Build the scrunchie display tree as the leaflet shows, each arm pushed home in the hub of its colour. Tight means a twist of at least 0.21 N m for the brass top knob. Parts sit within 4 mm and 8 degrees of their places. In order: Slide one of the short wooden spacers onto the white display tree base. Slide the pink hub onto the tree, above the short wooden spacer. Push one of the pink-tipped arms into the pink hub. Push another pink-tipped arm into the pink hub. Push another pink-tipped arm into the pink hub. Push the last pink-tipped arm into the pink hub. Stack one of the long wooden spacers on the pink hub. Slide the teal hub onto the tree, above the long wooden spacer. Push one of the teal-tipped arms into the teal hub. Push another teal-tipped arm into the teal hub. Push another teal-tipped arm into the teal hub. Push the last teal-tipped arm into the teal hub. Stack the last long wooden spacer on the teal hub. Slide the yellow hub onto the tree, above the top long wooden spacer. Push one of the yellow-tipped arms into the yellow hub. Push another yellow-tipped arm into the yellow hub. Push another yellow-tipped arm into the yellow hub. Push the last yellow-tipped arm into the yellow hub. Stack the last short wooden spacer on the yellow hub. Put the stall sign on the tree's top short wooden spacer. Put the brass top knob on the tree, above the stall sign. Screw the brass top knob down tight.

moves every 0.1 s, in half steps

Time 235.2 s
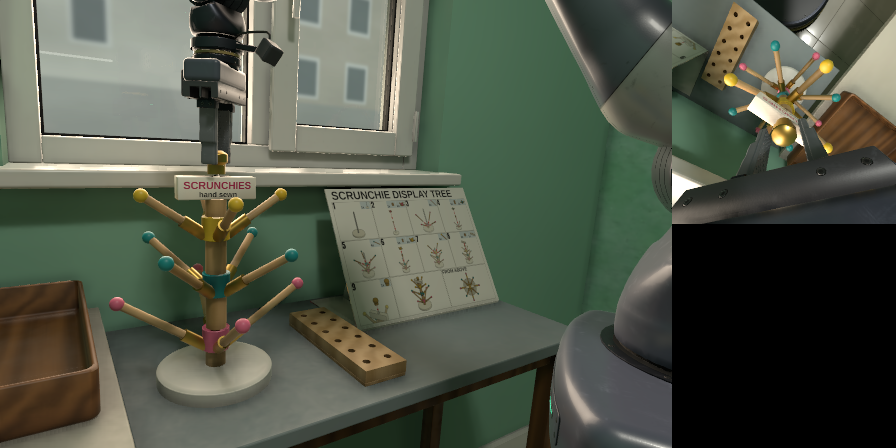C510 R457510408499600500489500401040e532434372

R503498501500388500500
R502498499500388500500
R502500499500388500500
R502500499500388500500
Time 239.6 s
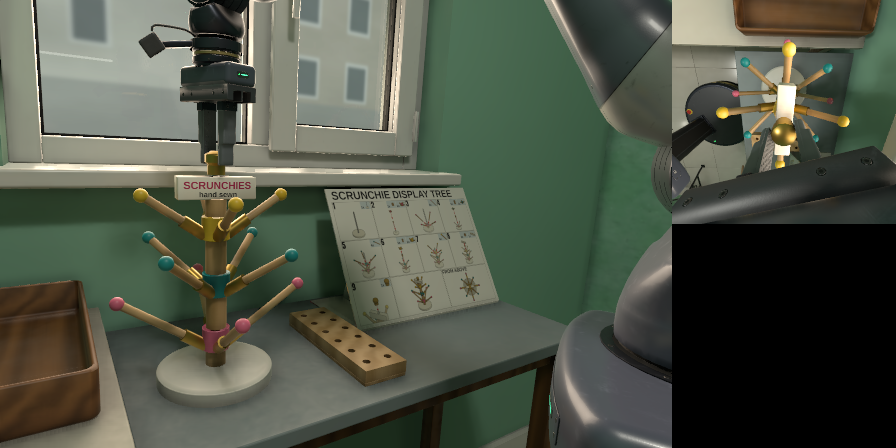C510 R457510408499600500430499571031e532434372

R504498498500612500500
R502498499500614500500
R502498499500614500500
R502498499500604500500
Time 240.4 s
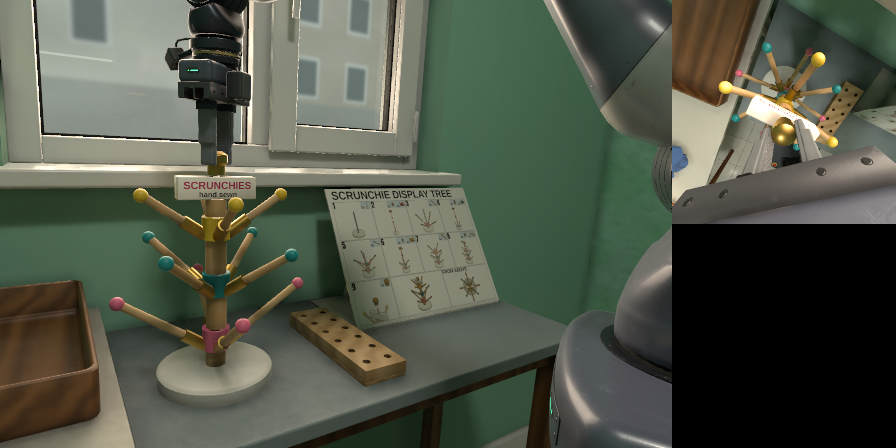C510 R457510408500600500526500597031e531435372

R502498499500500500510
R502498499500500500508
hold
hold
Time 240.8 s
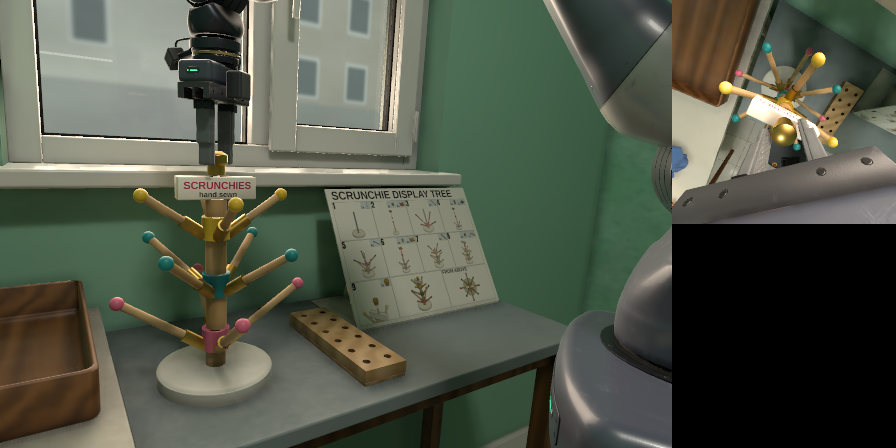C510 R457510408500600500526500597039e531435372

R503498501500492500500
R503498501500452500500
R504498500500412500500
R504498498500392500500
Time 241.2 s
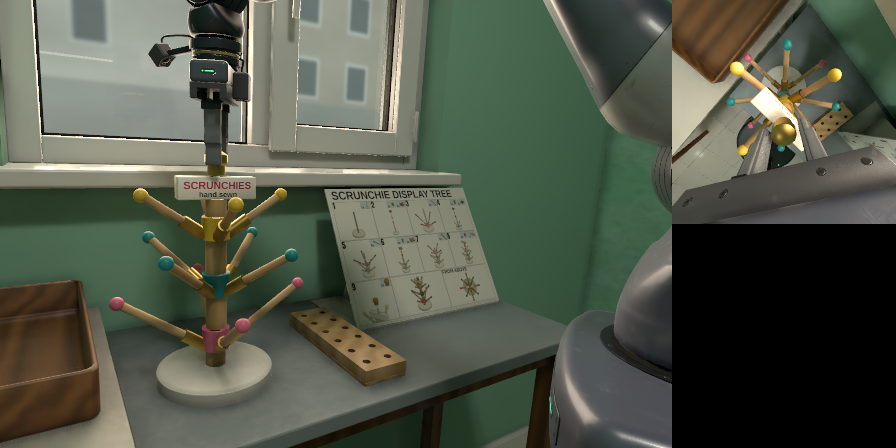C510 R457510408500600500482500598039e531435372

R502498499500388500500
R503500501500386500500
R503500501498386501500
R503498501498388501500
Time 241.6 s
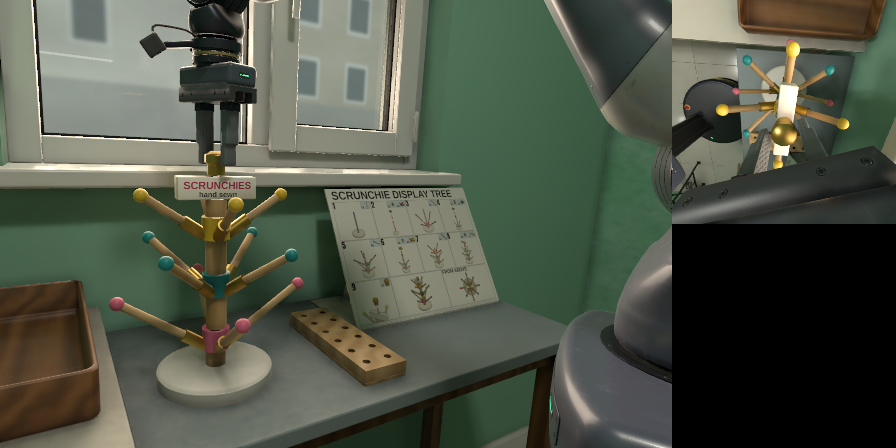C510 R457510408500600500414500551039e532435372

R502498499500388500500
R502498499500390500500
R502498499500388500500
R503498501500388500500
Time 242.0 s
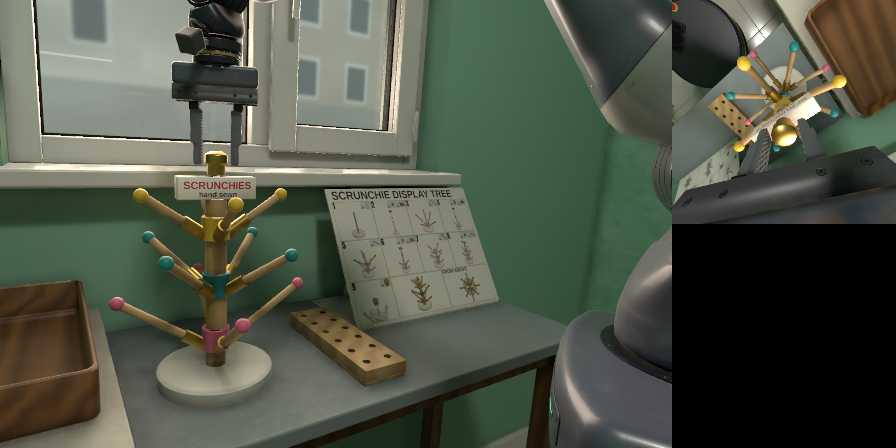C510 R457510408499600500404499471039e532435372

R502498499500388500500
R502498499500388500500
R502498499500388500500
R504498500500388500500
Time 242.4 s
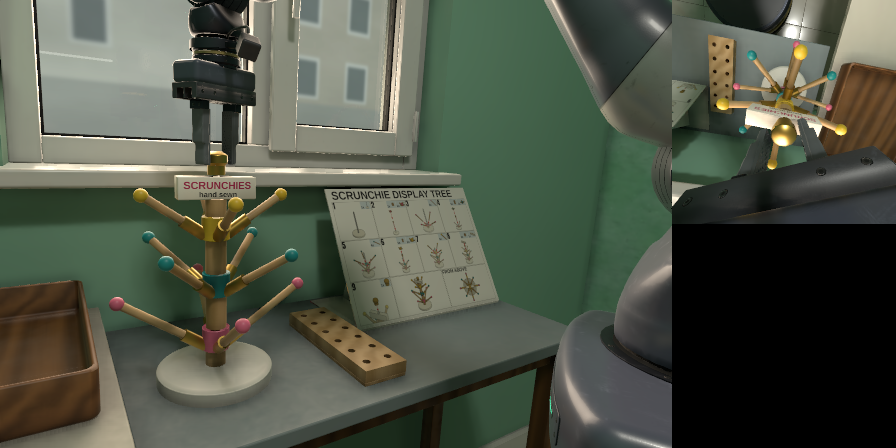C510 R457510408499600500459500409039e532435372

R504498500500388500500
R502498499500390500500
R502500499500388500500
R502500499500388500500
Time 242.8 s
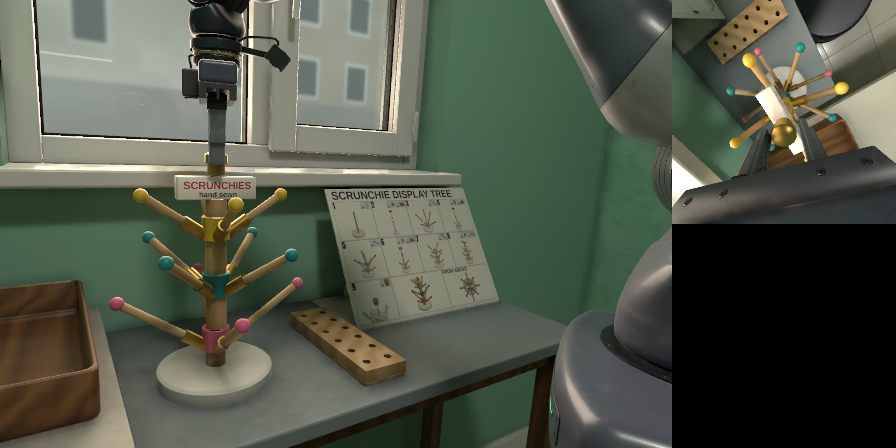C510 R457510408499600500529500404039e532434372

R503498501500386500500
R503498501500388500500
R502498499500388500500
R502498499500388500500
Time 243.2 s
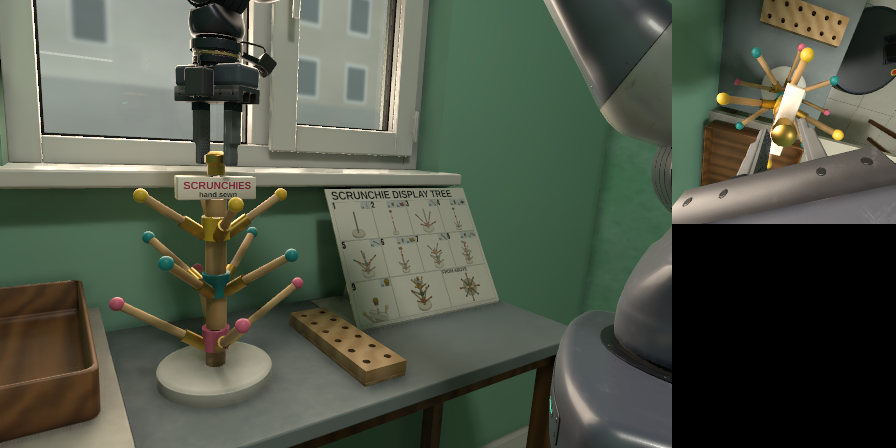C510 R457510408499600500595500468039e532435372

R504498498500386500500
R504498500500386500500
R503498501500388500500
R502498499500388500500
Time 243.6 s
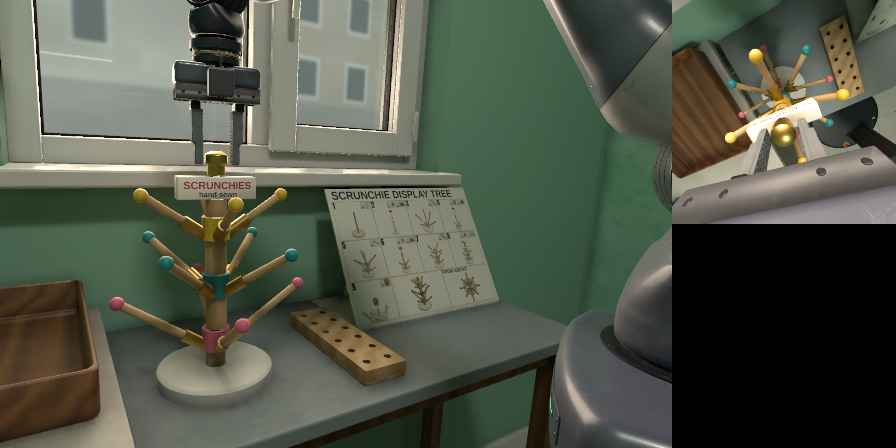C510 R457510408500600500592500540039e531435372

R502498499500396500500
R502498499500432500500
hold
hold
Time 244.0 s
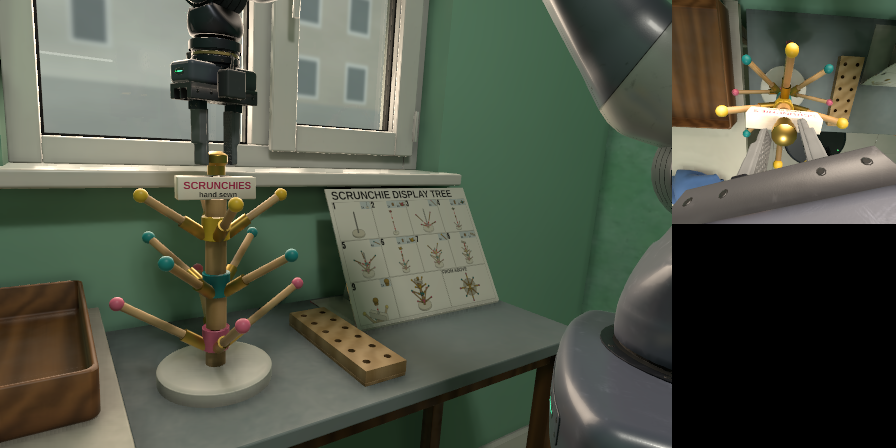C510 R457510408500600500561500579039e531435372

hold
R503498501501500502461
hold
hold
hold
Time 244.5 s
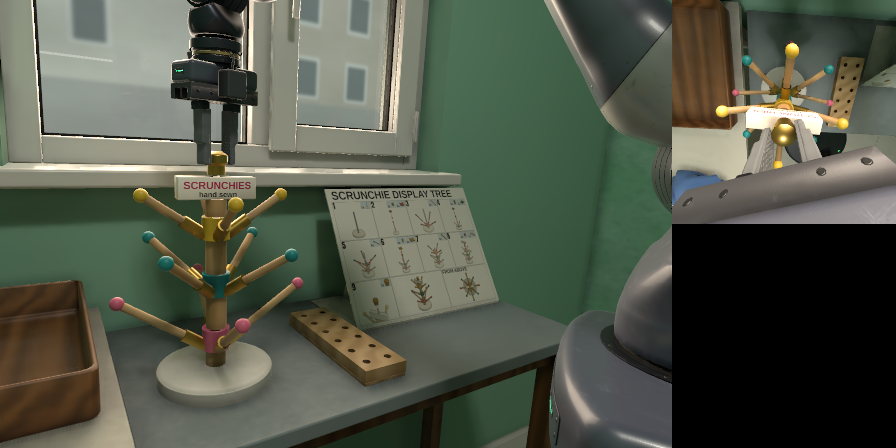C510 R457510408500600500561500579031e532435372

R504498500500526500500
R504498498498570501500
R504498498498602501500
R502498499498610501500
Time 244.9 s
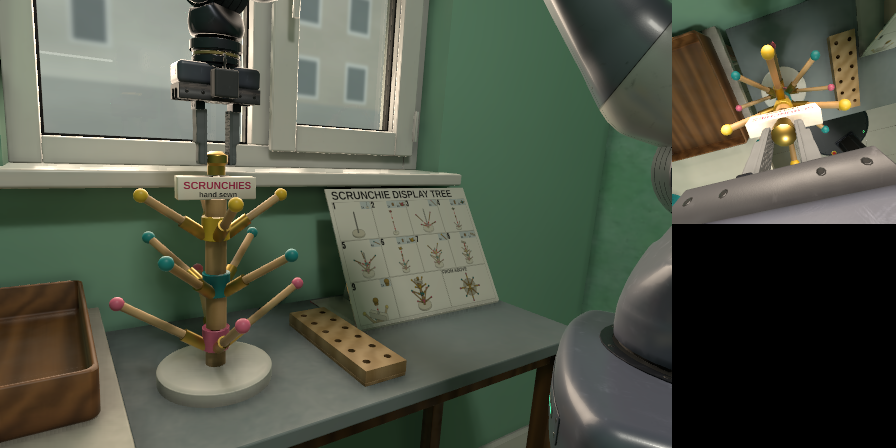C510 R457510408500600500589500546031e532435372

R503498501498612501500
R503498501500612500500
R503498501500612500500
R503498501500614500500
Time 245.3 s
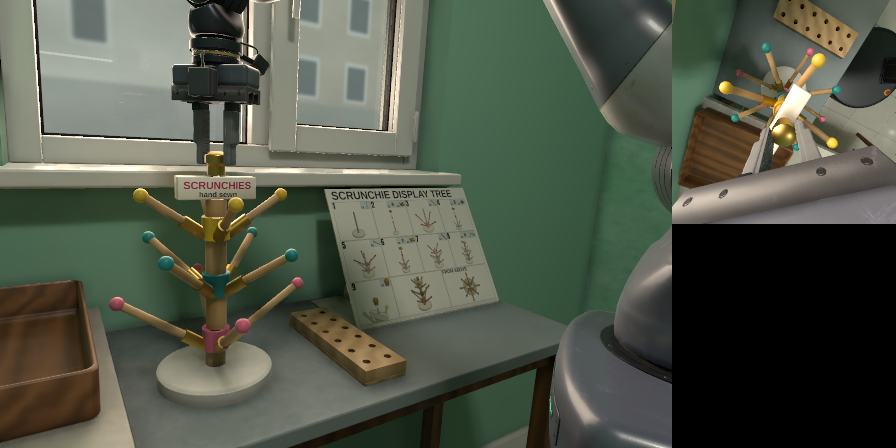C510 R457510408500600500594500465031e531435372

R503498501500614500500
R503498501500614500500
R503498501500612500500
R503498501500612500500
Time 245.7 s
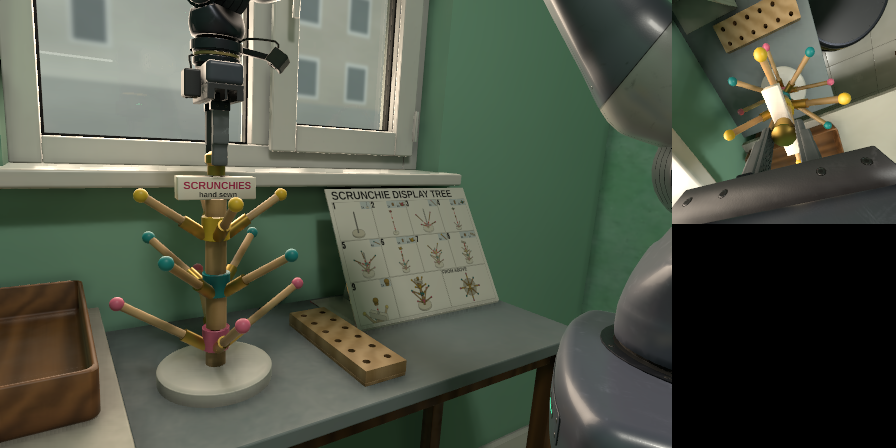C510 R457510408499600499536500407031e532435372

R503498501500614500500
R503498501500614500500
R503498501500614500500
R503498501500612500500
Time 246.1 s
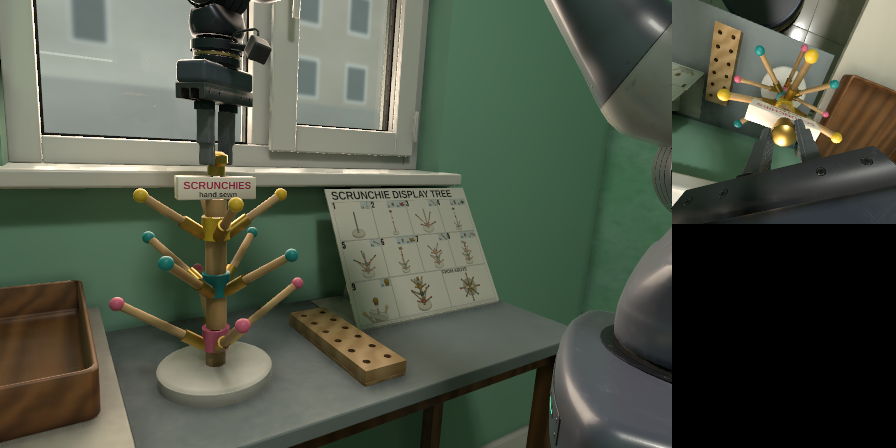C510 R457511408499600500454499411031e532435372

R504498500500612500500
R504498500500612500500
R504498500500614500500
R504498500500612500500
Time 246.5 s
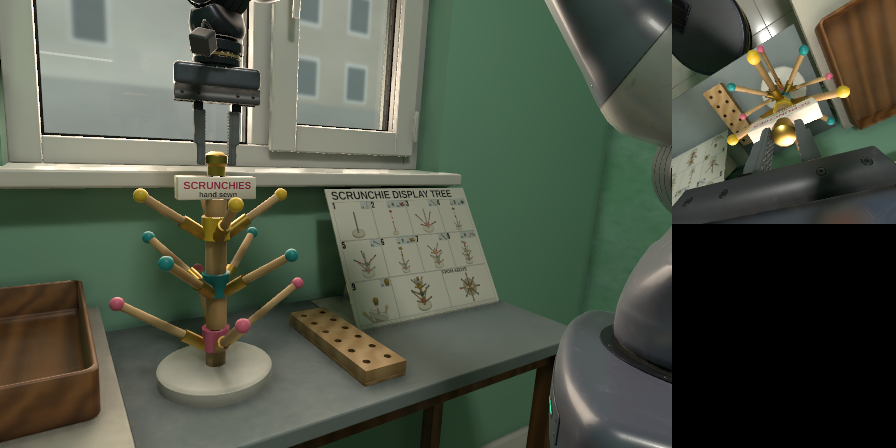C510 R457511408499600500403499474031e532434372

R504498500500614500500
R504498500500612500500
R504498500500612500500
R504498500500614500500
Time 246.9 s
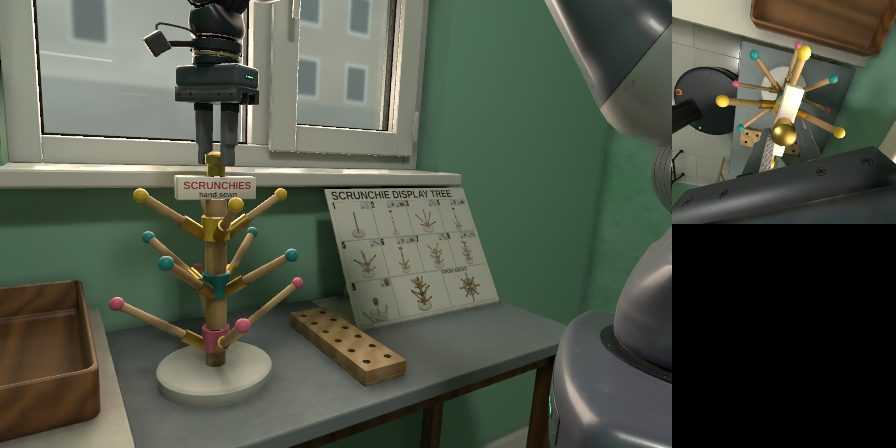C510 R457511408499600500417499556031e532434372

R504498500500612500500
R504498500500612500500
R504498500500610500500
R504498500500614500500
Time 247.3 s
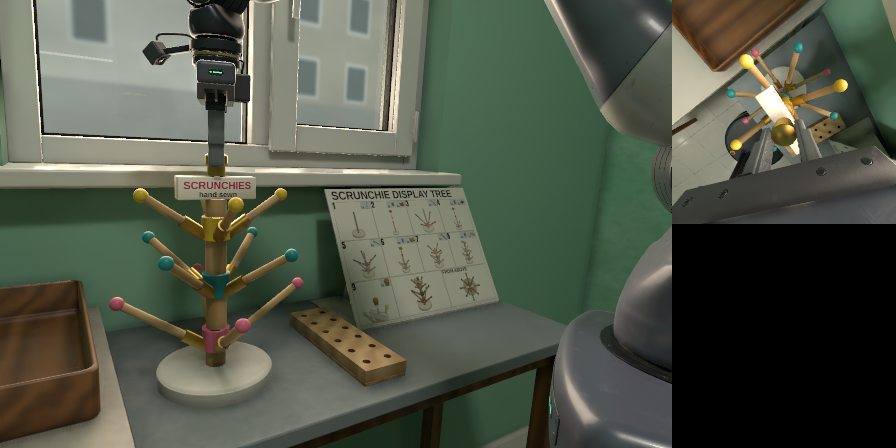C510 R457511408499600500485500599031e532434372

R504498500500590500500
R504498500500542500500
hold
hold
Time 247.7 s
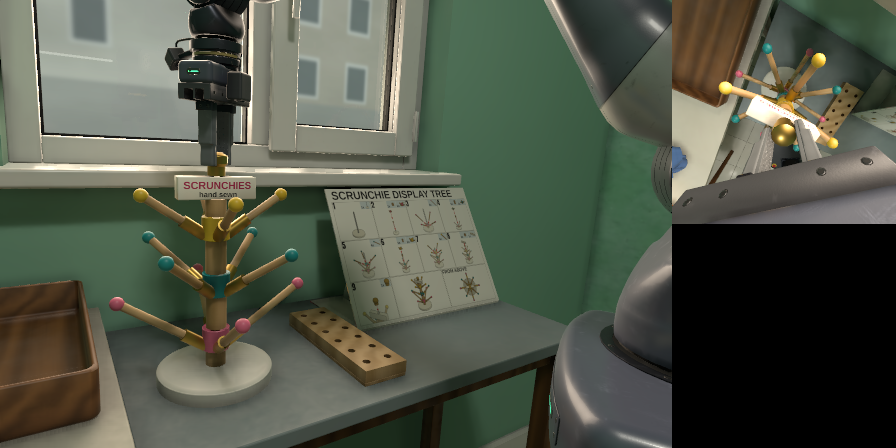C510 R457511408499600500525500597031e532434372

R504498500499500498510
R504498500499500498509
hold
hold
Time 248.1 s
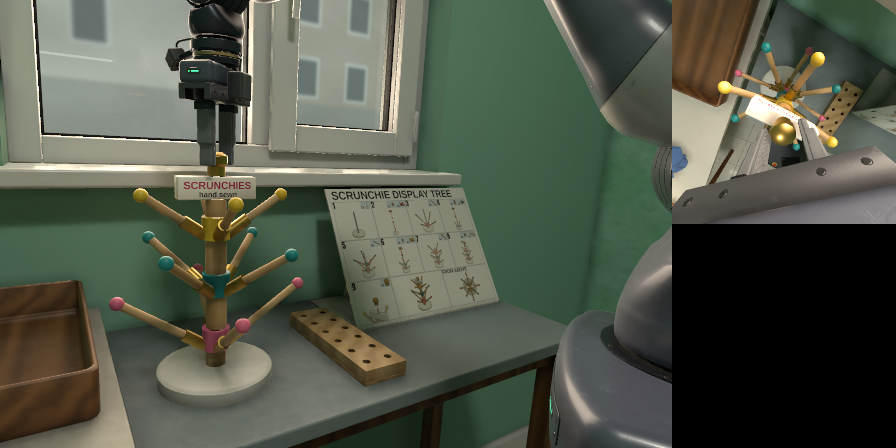C510 R457511408500600500526500597040e532435372

R502500499500490500500
R502500499500452500500
R502498499500412500500
R502498499500392500500
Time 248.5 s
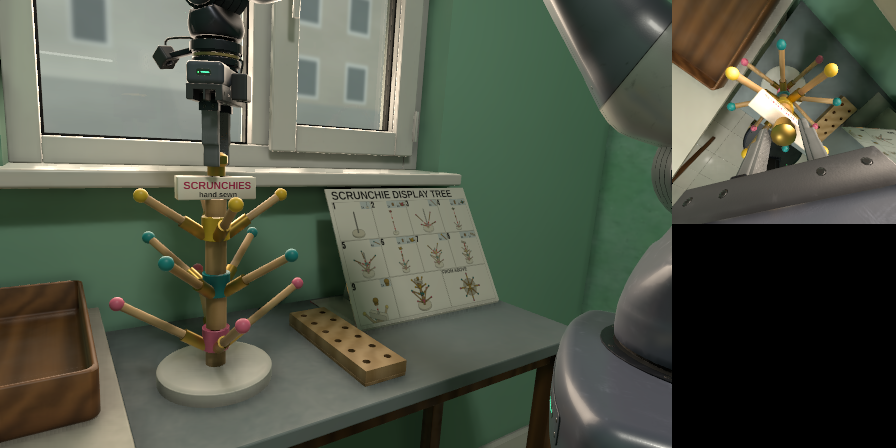C510 R457511408500600500492500600040e531435372

R502498499498388501500
R503498501498388501500
R503498501501388502500
R502498499501388502500
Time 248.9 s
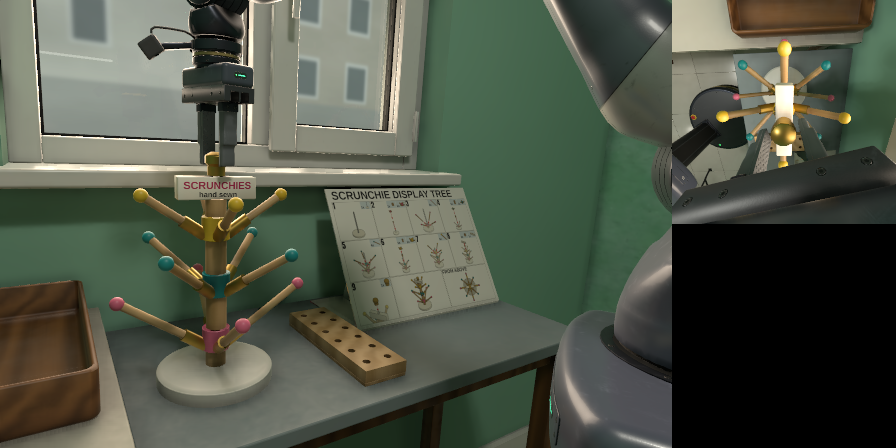C510 R457511408500600500427500569040e532435372

R504498498500386500500
R503498501500390500500
R503498501500388500500
R502498499500386500500
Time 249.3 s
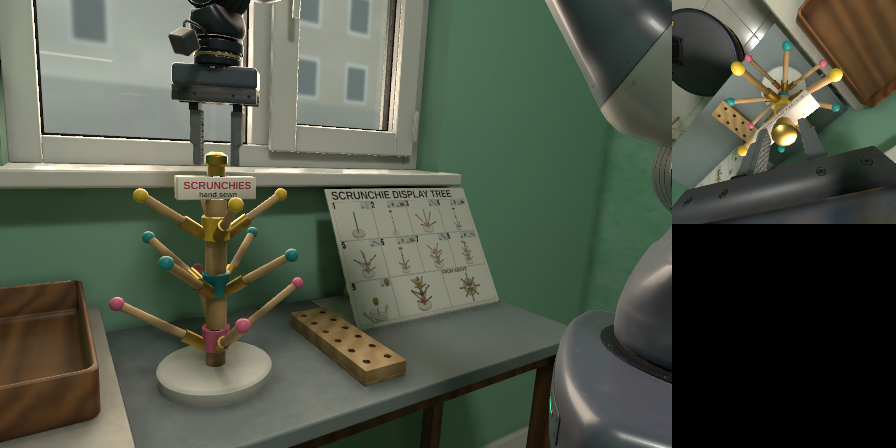C510 R457511408499600500400499492040e532434372

R502498499500388500500
R502500499500386500500
R503500501500388500500
R503498501500386500500
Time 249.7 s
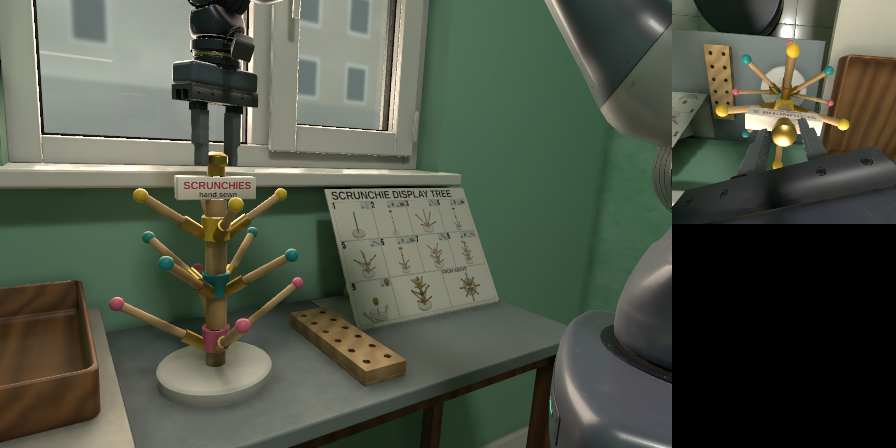C510 R457511408499600500449499414040e532435372

R502498499500388500500
R504498498500388500500
R504498498500388500500
R503498501500388500500
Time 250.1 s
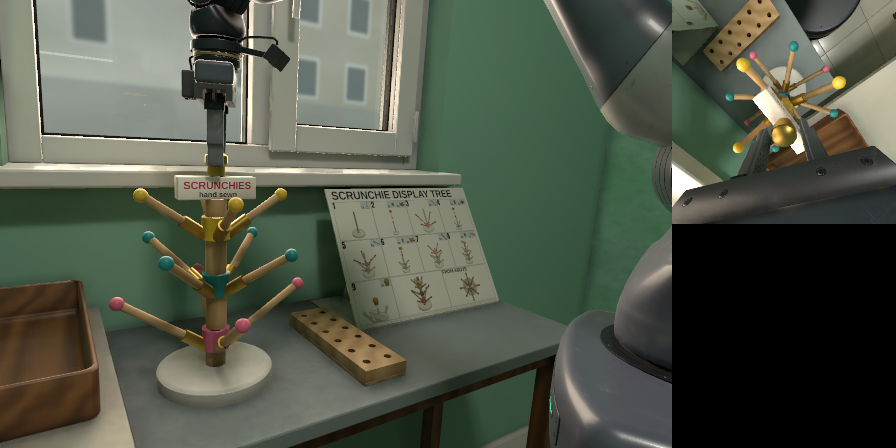C510 R457511408499600499529500404040e532435372

R503498501501386502500
R502498499501388502500
R502498499500388500500
R502500499500388500500
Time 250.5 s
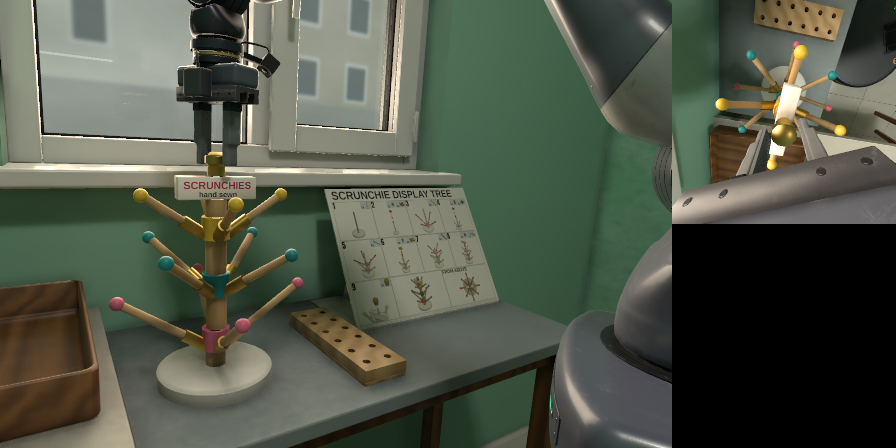C510 R457511408499600499591500459040e531435372

R503498501500388500500
R504498500501388502500
R502498499501388502500
R502498499500388500500
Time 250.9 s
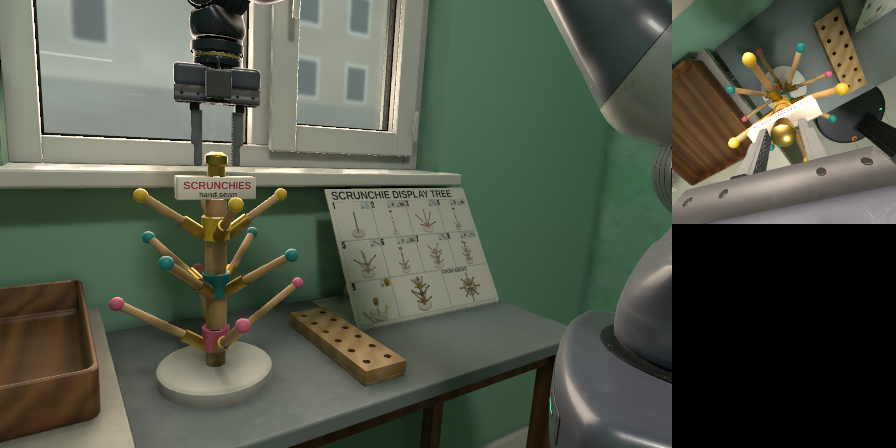C510 R457511408499600500591501541040e532435372

R502498499500396500500
R503498501500434500500
hold
hold
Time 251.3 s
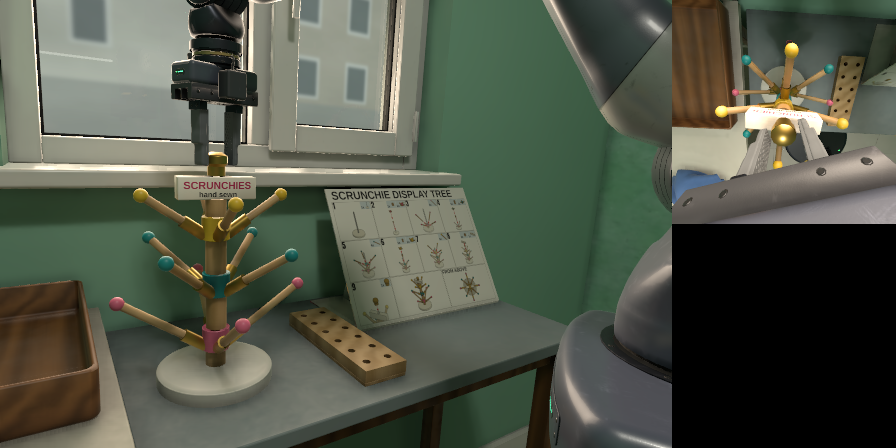C510 R457511408500600500561500579040e531435372

hold
R502498499500500500460
hold
hold
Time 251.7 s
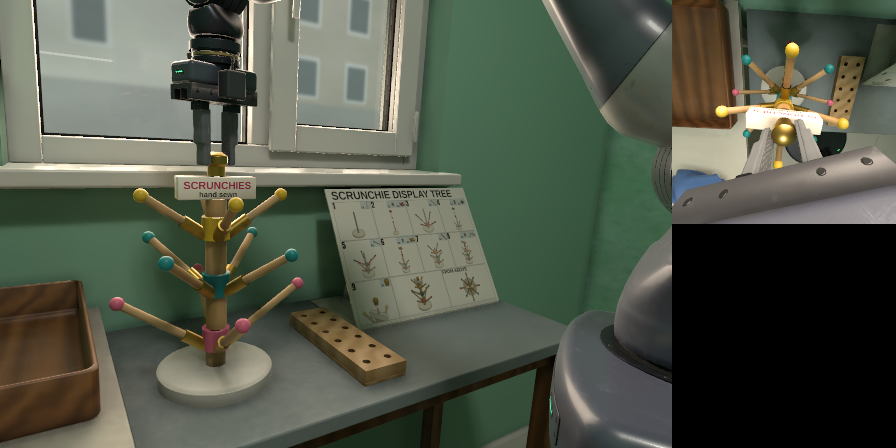C510 R457511408500600500561500579031e531435372

hold
hold
hold
R504500500501526502500
R504500498501570502500
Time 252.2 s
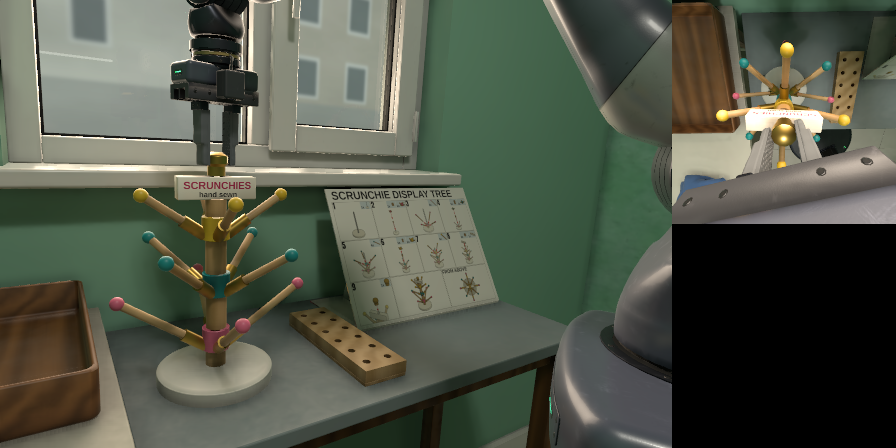C510 R457511408499600500572500570031e531435372

R504500498500602500500
R504500498500610500500
R504500498500612500500
R502500499498614501500
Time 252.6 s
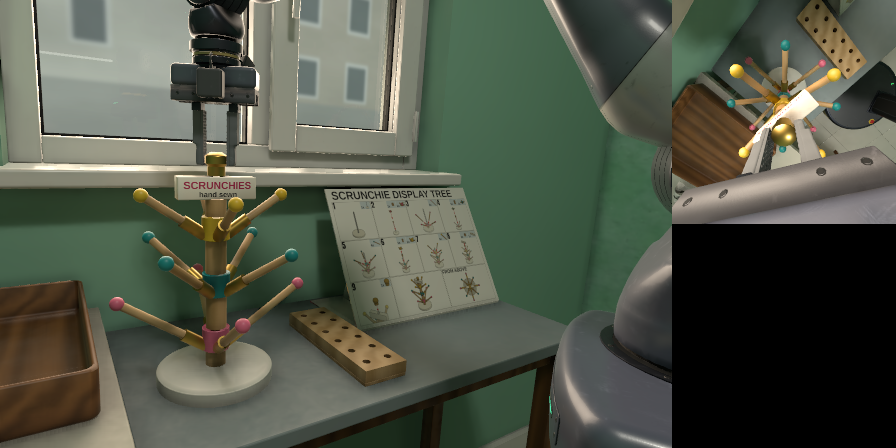C510 R457511408499600500600501495031e532435372

R502500499498612501500
R502500499500612500500
R502500499500612500500
R502500499500614500500
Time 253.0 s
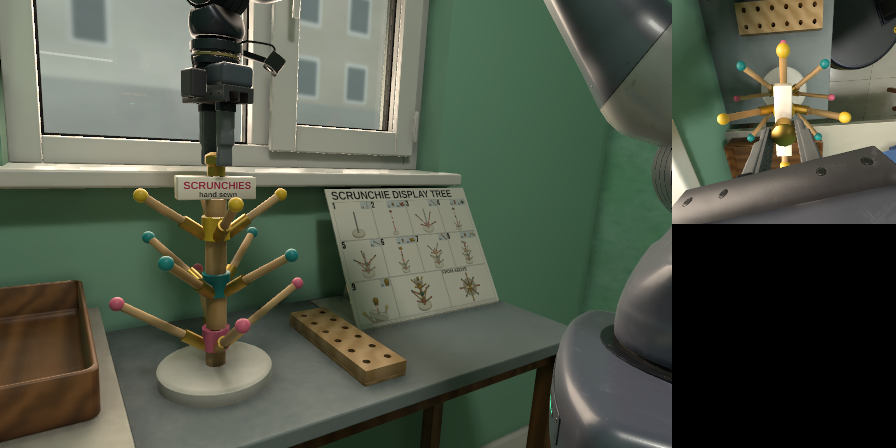C510 R457511408499600500563500422031e531435372

R503500501500614500500
R503500501500612500500
R503500501500614500500
R503500501500614500500
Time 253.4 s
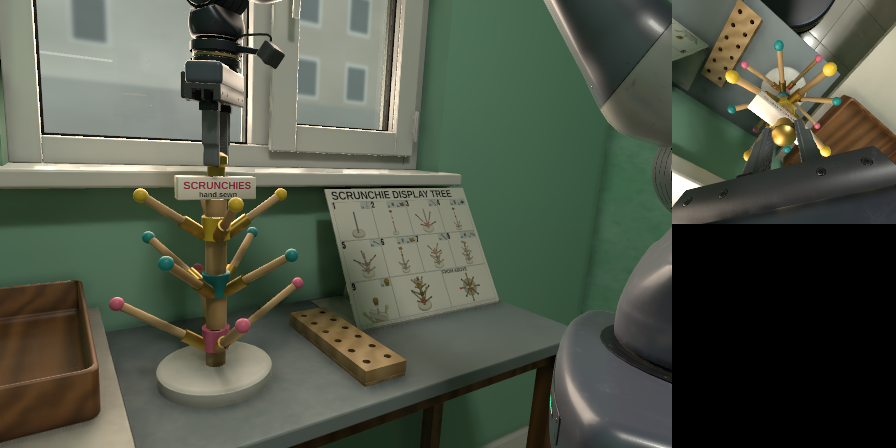C510 R457511408499600500495500400031e531435372

R503500501501612502500
R503500501501612502500
R503500501500612500500
R503500501500614500500
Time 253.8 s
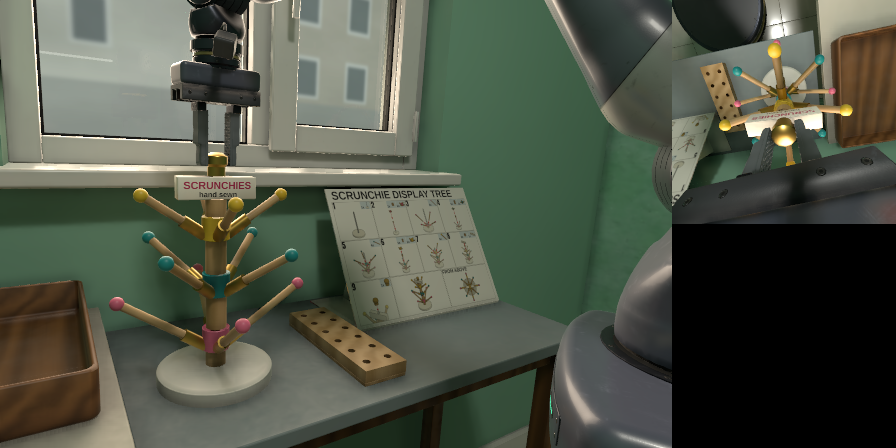C510 R457511408499600500416499446031e532435372

R503500501500612500500
R503500501500614500500
R503500501500612500500
R504500500500612500500
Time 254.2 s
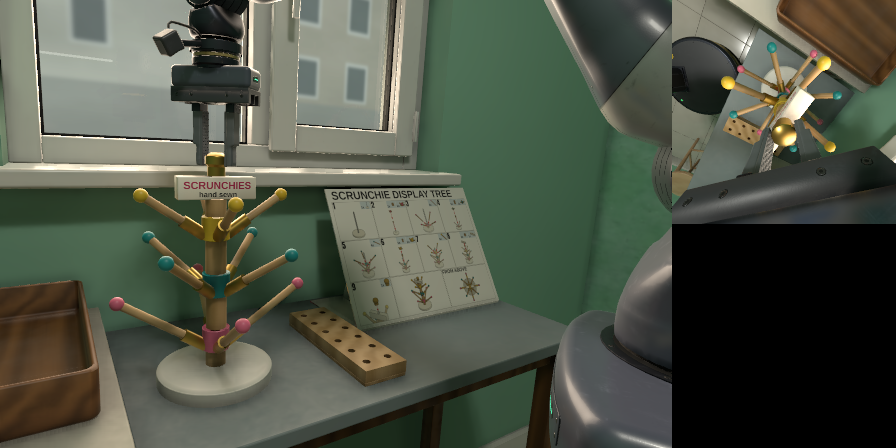C510 R457511408499600500404499527031e532435372

R504500500500612500500
R504500500500614500500
R504500500500612500500
R504500500500612500500
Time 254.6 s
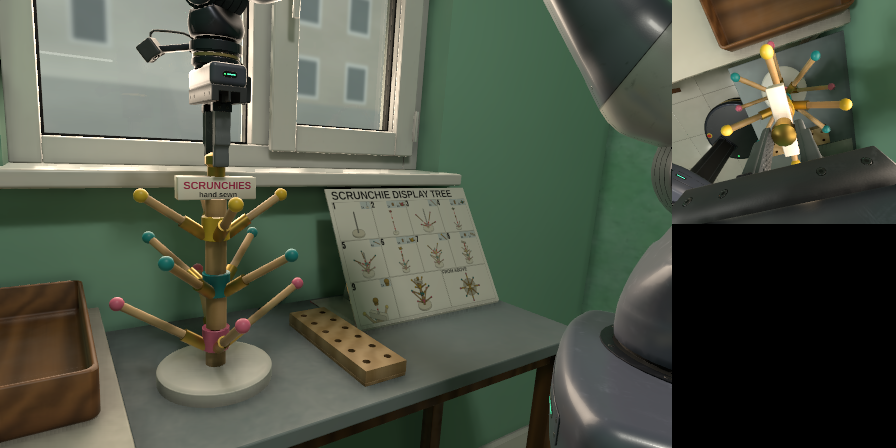C510 R457511408500600500446500584031e531435372

R504500500500614500500
R504500500500614500500
R504500500500588500500
R504500500500544500500
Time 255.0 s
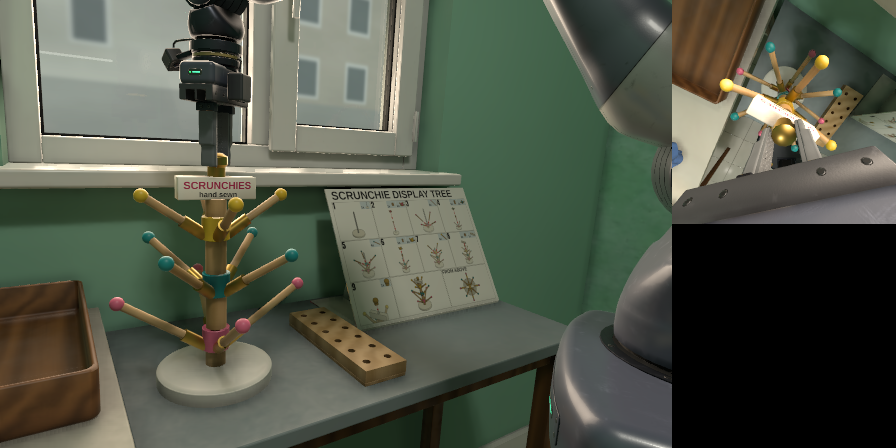C510 R457511408500600500524500597031e531435372

hold
hold
R504500500500498500510
R504500500500498500509
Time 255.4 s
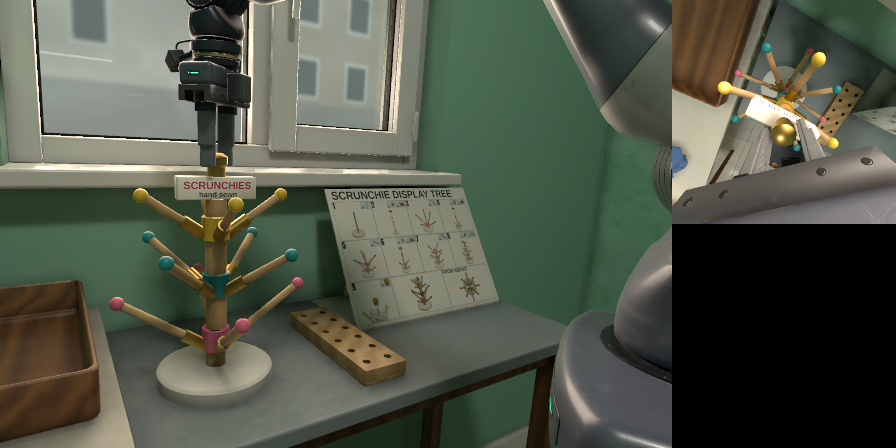C510 R457511408500600500525500597040e531435372

R502498499
R502496499500500500500
R502498499500492500500
R502498499500456500500
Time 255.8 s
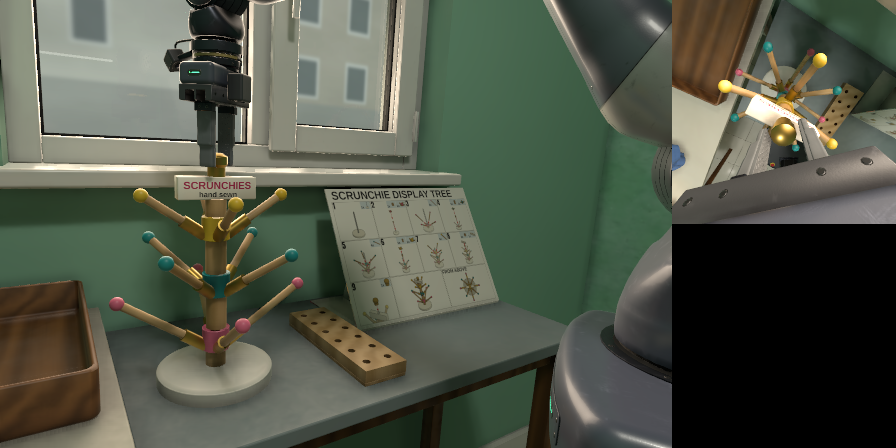C510 R457511408500600500519500598040e531435372

R502498499500416500500
R502498499500396500500
R503498501500394500500
R503498501500392500500
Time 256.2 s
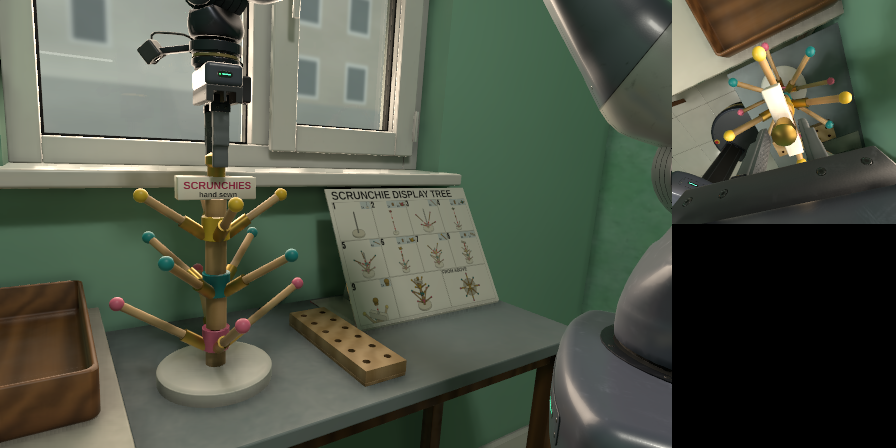C510 R457511408500600500447500585040e531435372

R503498501500392500500
R502498499500392500500
R502498499500392500500
R504498500498392501500
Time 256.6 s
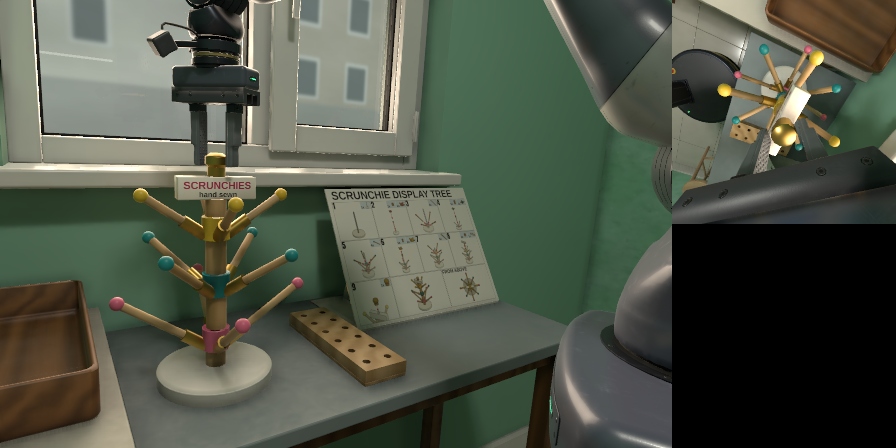C510 R457511408499600501402499520040e531435372

R504498500498394501500
R503498501500394500500
R502500499500394500500
R502500499500392500500
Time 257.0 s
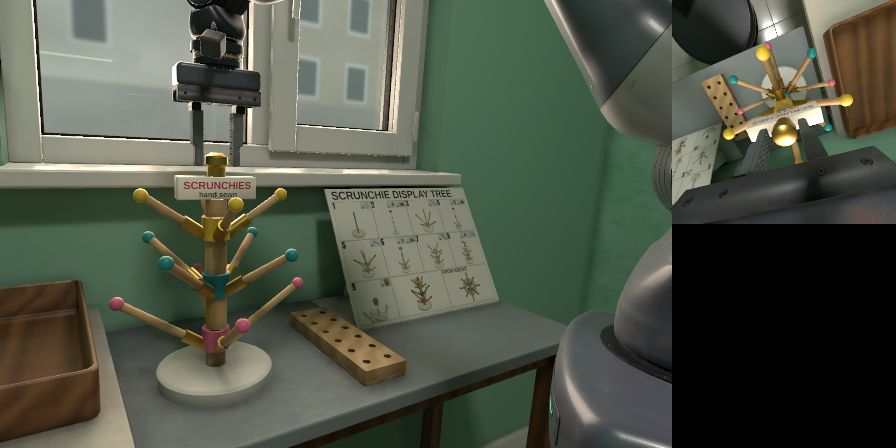C510 R457511408499600500417499444040e532435372

R502498499500394500500
R502498499500392500500
R502498499500392500500
R503498501500394500500
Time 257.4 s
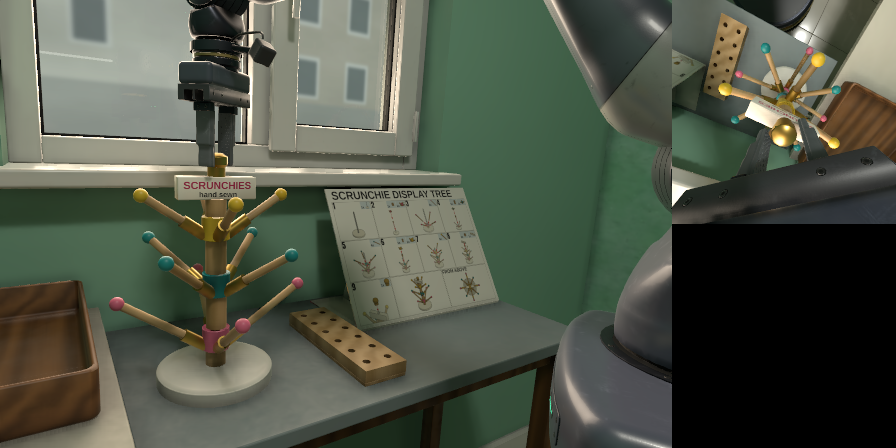C510 R457511408499600500483500401040e532435372

R503498501500392500500
R502500499500392500500
R502498499500394500500
R502498499500392500500
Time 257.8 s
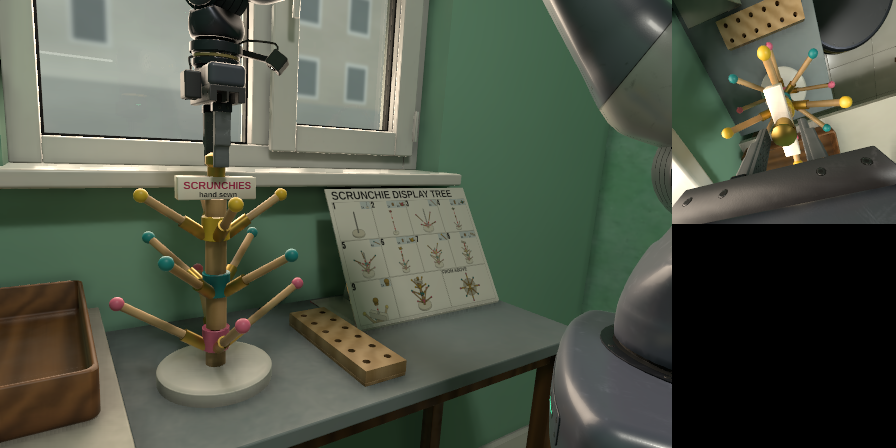C510 R457511408500600500559500419040e531435372

R504498500500392500500
R504498500501394502500
R502498499501400502500
R502498499500438500500
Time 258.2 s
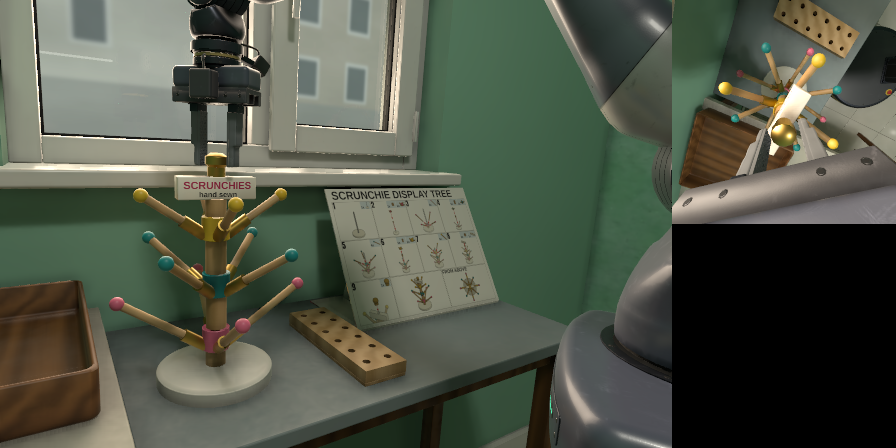C510 R457511408499600500598501480040e532435372

R502498499500476500500
R503498501500496500500
hold
R503500501500500500461
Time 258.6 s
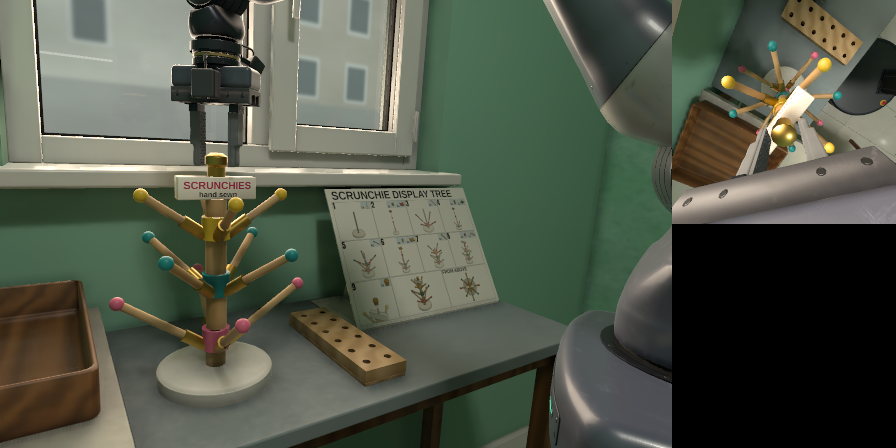C510 R457511408499600500599501485039e531435372

hold
hold
hold
R502498499500508500500
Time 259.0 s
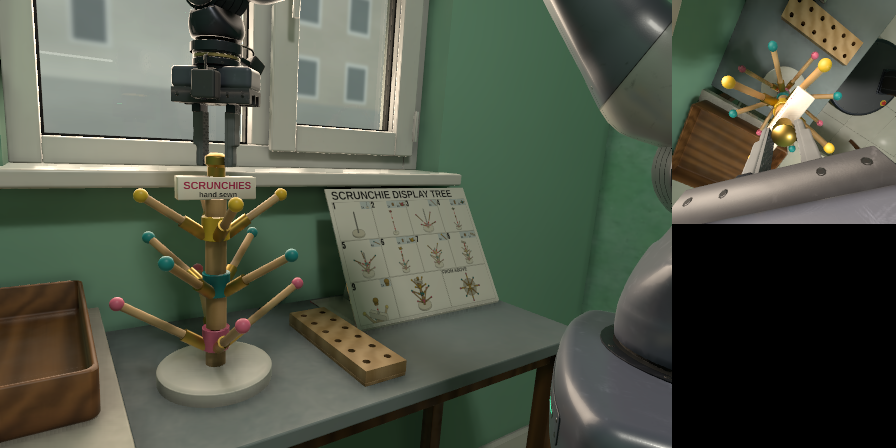C510 R457511408499600500599501485031e531435372

R502498499500546500500
R502498499500586500500
R502498499500604500500
R502498499500606500500
